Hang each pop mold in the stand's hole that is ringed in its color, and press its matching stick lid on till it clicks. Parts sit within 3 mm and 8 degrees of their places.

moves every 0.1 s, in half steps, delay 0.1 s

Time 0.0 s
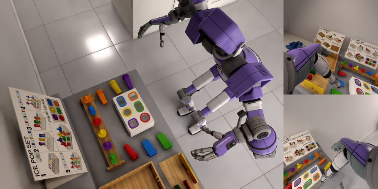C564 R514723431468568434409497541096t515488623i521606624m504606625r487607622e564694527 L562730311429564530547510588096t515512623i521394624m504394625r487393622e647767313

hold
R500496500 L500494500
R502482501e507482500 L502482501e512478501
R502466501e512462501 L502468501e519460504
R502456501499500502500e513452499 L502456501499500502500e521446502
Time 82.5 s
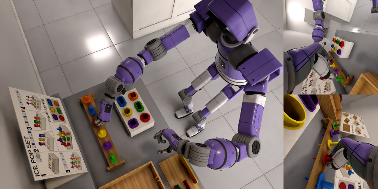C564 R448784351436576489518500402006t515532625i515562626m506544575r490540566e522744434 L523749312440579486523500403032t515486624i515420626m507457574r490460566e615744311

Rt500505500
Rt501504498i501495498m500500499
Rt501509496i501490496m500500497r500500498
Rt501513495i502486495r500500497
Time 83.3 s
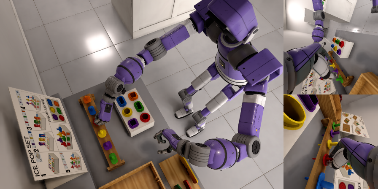C564 R448783351436576489518500402002t515534624i516559625m507544570r490540562e521743435 L523749312440579486523500403032t515486624i515420626m507457574r490460566e615744311

R503440499
R510426500m500500497r500501497
R522422503
R547430506m500500497r500501498
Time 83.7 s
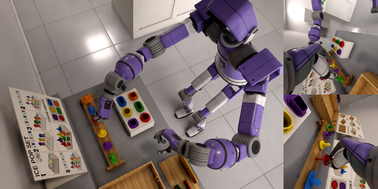C564 R450769351436576489518500402002t515534624i516559625m507544567r490541558e519740438 L523749312440579486523500403032t515486624i515420626m507457574r490460566e615744311

R572444509e485512543
R594460509500498500500m500500497r500501499
R607472511
R611482511
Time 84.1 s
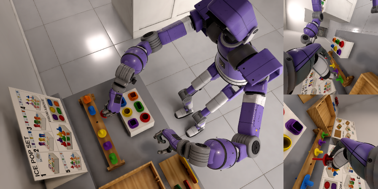C564 R467758353436576488518500402002t515534624i516559625m507544563r490542557e517745447 L523749312440579486523500403032t515486624i515420626m507457574r490460566e615744311

R614490511
R617500510501498498500
R614506511
R604512511
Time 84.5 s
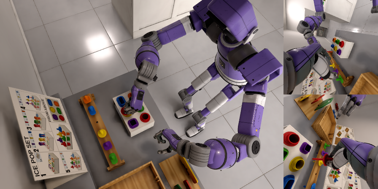C564 R492756355436576488519500402002t515534624i516559625m507544563r490542556e518751450 L523749312440579486523500403032t515486624i515420626m507457574r490460566e615744311

R591518509
R569518506
R544516504
R522510500
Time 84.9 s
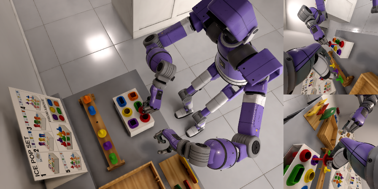C564 R510759357436576487519500402002t515534624i516559625m507544563r490542556e521756450 L523749312440579486523500403032t515486624i515420626m507457574r490460566e615744311

hold
R500500500501498498500
hold
hold
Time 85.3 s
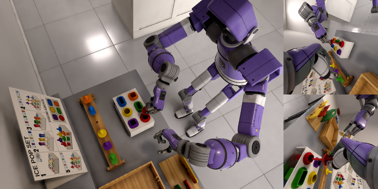C564 R511760357437576488520500402002t515534624i516559625m507544563r490542556e521756450 L523749312440579486523500403032t515486624i515420626m507457574r490460566e615744311

R500510500497500501500
R500522500496498499500
R499540502494496498500t502512497m500501500r500501499
R499554502
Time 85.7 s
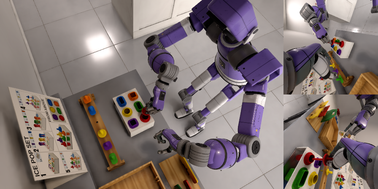C564 R511763357437576485521498402002t515534624i516559625m507544563r490542556e523760453 L523749312440579486523500403032t515486624i515420626m507457574r490460566e615744311

R500560500498498499500
R500556500
R500546500
R500534500
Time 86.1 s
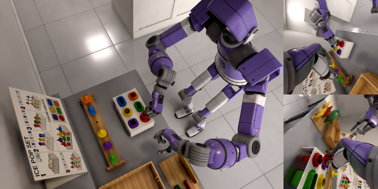C564 R511776357438577483522497403003t515534624i516559625m507545563r490543555e526765457 L523749312440579486523500403032t515486624i515420626m507457574r490460566e615744311

R500520500
R500510500
hold
hold
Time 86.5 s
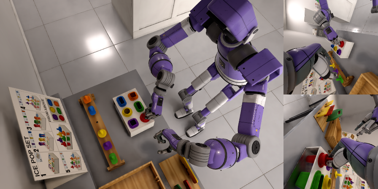C564 R511779357438576483522496403002t515534624i516559625m507545563r490543555e527766457 L523749312440579486523500403032t515486624i515420626m507457574r490460566e615744311

R500508500
R500514500
R500516500500500500500
R499518502t504512496
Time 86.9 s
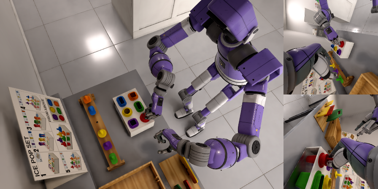C564 R511779357437576483522496403002t514534624i516559625m507545563r490543555e527767458 L523749313440579486523500403032t515486624i515420626m507457574r490460566e615744311

R499518502
R500516500
R500506500
R500496500
R500488500501500498500
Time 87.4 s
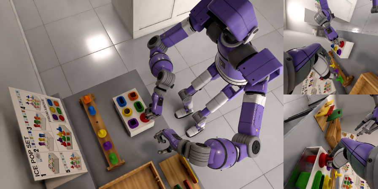C564 R511779357437576483522496403002t514534624i516559625m507545563r490543555e527767458 L523749312440579486523500403032t515486624i515420626m507457574r490460566e615744311

R500486500
R500488500
hold
hold
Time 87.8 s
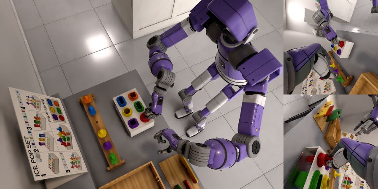C564 R511777357438576483522496403003t516534624i516559625m507545563r490543555e526766457 L523749312440579486523500403032t515486624i515420626m507457574r490460566e615744311

hold
R500508500e498498503
R500516500
hold
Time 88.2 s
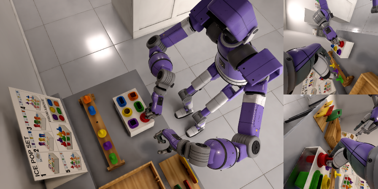C564 R511779357438576483522496403003t516534624i516559625m507545563r490543555e526766458 L523749312440579486523500403032t515486624i515420626m507457574r490460566e615744311

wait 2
R500502500t501506498i501494498
Rt501500500i500499500
Rt500499500i500501500
Rt500498500i500501500
Ri500502500
Rt501497500i500503500
Rt500493500i499507499m500498503r500498504
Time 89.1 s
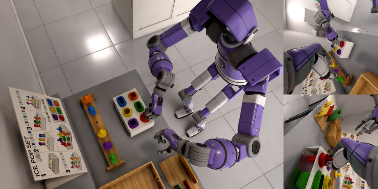C564 R511779357438576483522496403006t515532624i516562626m507545563r490543555e526766458 L523749312440579486523500403032t515486624i515420626m507457574r490460566e615744311

Rt500492501i499505500m500499503r500499505
Rt501493500m500499507r500499506
Rt500499500i500501500m499501505r500499506
R500494500m499500503
